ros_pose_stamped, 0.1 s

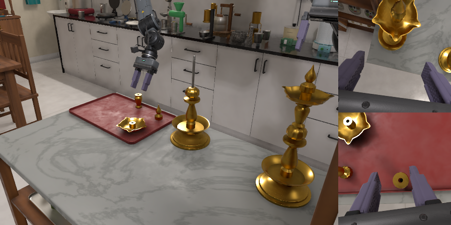R 427 -282 104, 54 7 -84, 12 -99 0, 48. L 414 370 368, 41 4 -91, 8 -100 0, 94. Base. Camera 1177 525 524, -68 -58 -44, -65 76 1
right_pose: {position: {x: 0.4275, y: -0.2819, z: 0.1038}, orientation: {x: -0.957, y: -0.057, z: -0.285, w: 0.019}}
right_gripper: {position: 0.0479}
left_pose: {position: {x: 0.4142, y: 0.3696, z: 0.3676}, orientation: {x: -0.976, y: -0.040, z: -0.212, w: 0.011}}
left_gripper: {position: 0.0940}
base: {forward: 0.0000, left: 0.0000, turn_left: 0.000}

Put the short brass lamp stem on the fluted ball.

right_pose: {position: {x: 0.4272, y: -0.2906, z: 0.1003}, orientation: {x: -0.957, y: -0.047, z: -0.285, w: 0.016}}
right_gripper: {position: 0.0449}
left_pose: {position: {x: 0.4146, y: 0.3700, z: 0.3680}, orientation: {x: -0.976, y: -0.040, z: -0.212, w: 0.011}}
base: {forward: 0.0000, left: 0.0002, turn_left: 0.000}
